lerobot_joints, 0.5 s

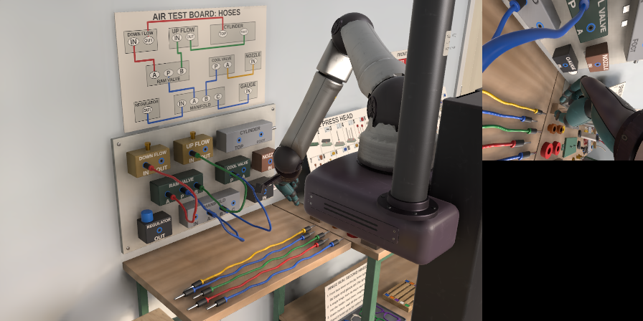R joints 37 74 25 102 38 -54 -75, 515 -216 971, -13 -50 -86, 97 -26 0, 10, tips 15 29 124, 15 65 125, 6 44 74, -10 40 66, -21 39 59. Torso joints 965. Base. Camera -405 790 1604, 71 -61 -35, -66 -75 0
{"j1.pos": 37.0, "j2.pos": 74.1, "j3.pos": 24.7, "j4.pos": 102.1, "j5.pos": 37.9, "j6.pos": -53.6, "j7.pos": -75.1, "grip.pos": 11, "thumb_x.pos": 14.6, "thumb_y.pos": 28.9, "thumb_z.pos": 124.1, "index_x.pos": 15.4, "index_y.pos": 64.8, "index_z.pos": 125.3, "middle_x.pos": 6.0, "middle_y.pos": 43.6, "middle_z.pos": 74.3, "ring_x.pos": -9.5, "ring_y.pos": 39.8, "ring_z.pos": 66.0, "little_x.pos": -21.0, "little_y.pos": 38.8, "little_z.pos": 59.3, "t1.pos": 964.8, "forward.pos": 0.0, "left.pos": 0.0, "turn_left.pos": 0.0}

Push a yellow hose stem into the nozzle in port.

{"j1.pos": 34.9, "j2.pos": 86.5, "j3.pos": 14.2, "j4.pos": 95.9, "j5.pos": 17.0, "j6.pos": -60.7, "j7.pos": -74.4, "grip.pos": 11, "thumb_x.pos": 14.8, "thumb_y.pos": 29.0, "thumb_z.pos": 124.1, "index_x.pos": 15.3, "index_y.pos": 64.8, "index_z.pos": 125.1, "middle_x.pos": 5.9, "middle_y.pos": 43.7, "middle_z.pos": 74.5, "ring_x.pos": -9.5, "ring_y.pos": 39.8, "ring_z.pos": 66.2, "little_x.pos": -21.6, "little_y.pos": 38.9, "little_z.pos": 58.7, "t1.pos": 966.4, "forward.pos": 0.2, "left.pos": 0.0, "turn_left.pos": 0.0}
